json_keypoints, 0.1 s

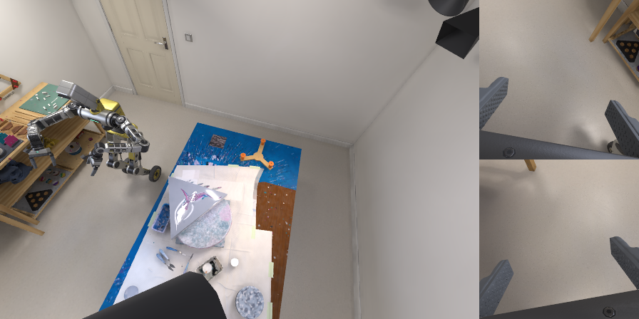R 571 -83 1076, 56 33 -76, 50 -87 -1, 110. L 488 224 1077, 50 -41 -76, -64 -77 0, 110. Base. Camera 974 1398 2489, -55 -10 -83, -29 95 7
{"right": {"points": [504.6, -122.5, 1167.7, 538.9, -27.1, 1076.3, 603.7, -139.8, 1075.5]}, "left": {"points": [428.3, 273.4, 1168.3, 446.7, 174.2, 1076.5, 529.3, 274.5, 1076.5]}, "base": [0.0, 0.0, 0.000]}

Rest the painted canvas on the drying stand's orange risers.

{"right": {"points": [503.8, -121.6, 1168.1, 538.2, -26.3, 1076.7, 603.1, -138.9, 1076.1]}, "left": {"points": [427.7, 274.3, 1168.3, 446.2, 174.9, 1076.6, 528.8, 275.3, 1076.6]}, "base": [57.4, 2.1, 0.070]}
